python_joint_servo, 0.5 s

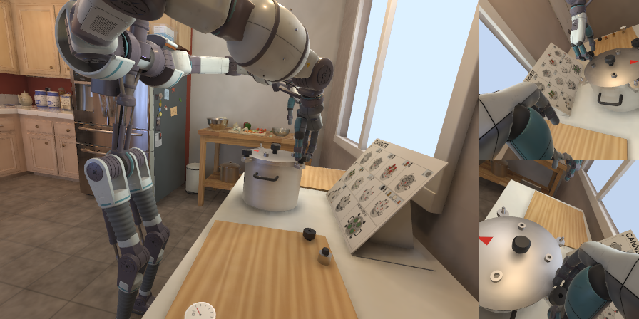R joints 106 43 -109 92 105 -51 -22, 707 -146 1068, -8 -16 -98, 41 89 -18, 35, tips 21 30 153, 33 86 155, 9 85 154. L joints 116 59 -113 101 108 -45 -18, 691 254 1149, -1 0 -100, -62 78 0, 37, tips 21 -19 154, 21 -97 155, 9 -55 93. Torso joints 561. Base. Camera 646 -895 1213, -18 96 -24, 98 20 8
right.servo_j([1.850, 0.758, -1.896, 1.614, 1.836, -0.894, -0.390])
right.gripper.move(0.035)
right.move_thumb(0.021, 0.030, 0.153)
right.move_index(0.033, 0.086, 0.155)
right.move_middle(0.009, 0.085, 0.154)
left.servo_j([2.024, 1.032, -1.977, 1.757, 1.889, -0.780, -0.307])
left.gripper.move(0.037)
left.move_thumb(0.021, -0.019, 0.154)
left.move_index(0.021, -0.097, 0.155)
left.move_middle(0.009, -0.055, 0.093)
torso.move(0.561)
base.move(0.000, 0.000, 0.000)

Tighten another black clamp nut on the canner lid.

right.servo_j([1.745, 0.640, -1.749, 1.380, 2.100, -1.321, -1.404])
right.move_thumb(0.021, 0.031, 0.153)
left.servo_j([2.024, 1.032, -1.976, 1.756, 1.891, -0.780, -0.309])
left.gripper.move(0.036)
left.move_index(0.021, -0.096, 0.155)
left.move_middle(0.009, -0.054, 0.093)
